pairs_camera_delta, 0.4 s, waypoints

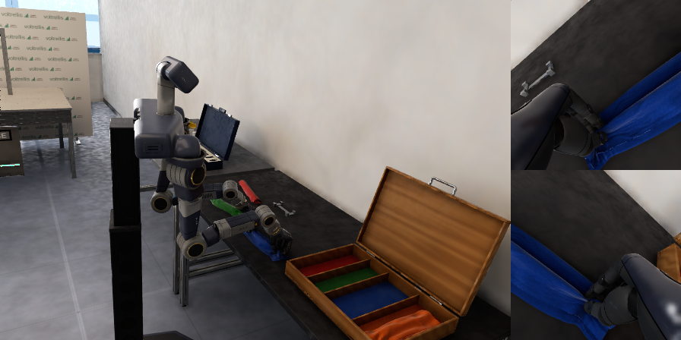R 94 344 1753, -11 91 39, 79 -16 60, 0, tips 15 36 125, 21 51 126, 4 51 125, -12 47 122, -28 49 110. L -13 277 1904, -5 95 31, -88 10 -46, 1, tips 15 -36 125, 21 -51 126, 4 -51 125, -13 -47 121, -28 -50 110. Base. Camera 1799, 8 -93 -35

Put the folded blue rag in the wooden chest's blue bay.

R: position x=+2 y=-19 z=-8 rotation rx=-0.1 ry=+0.0 rz=+0.0 thumb thumb_x=+2 thumb_y=+27 thumb_z=-11 index index_x=-2 index_y=-14 index_z=-5 middle middle_x=+1 middle_y=-5 middle_z=-3 ring ring_x=+0 ring_y=+0 ring_z=+0 little little_x=+0 little_y=+0 little_z=+0 | L: position x=+2 y=-20 z=-7 grip=-1 thumb thumb_x=+3 thumb_y=-26 thumb_z=-11 index index_x=-1 index_y=+16 index_z=-6 middle middle_x=+1 middle_y=+6 middle_z=-3 ring ring_x=+0 ring_y=-1 ring_z=+1 little little_x=+0 little_y=+0 little_z=+0 | base forward=+0 left=+0 turn_left=+0.0
